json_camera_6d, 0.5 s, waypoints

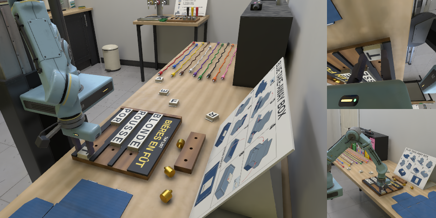R -247 114 694, 5 86 52, -92 -16 35, 35. Base. Camera 473, -4 -87 -49
{"arm": {"position": [-0.247, 0.114, 0.694], "rotation": [-0.377, 0.494, -0.783, -0.925, -0.156, 0.347], "gripper": 0.035}, "base": [0.000, 0.000, 0.000]}

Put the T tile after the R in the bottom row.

{"arm": {"position": [-0.213, 0.073, 0.768], "rotation": [-0.376, 0.494, -0.784, -0.926, -0.160, 0.343], "gripper": 0.002}, "base": [0.000, 0.000, 0.000]}
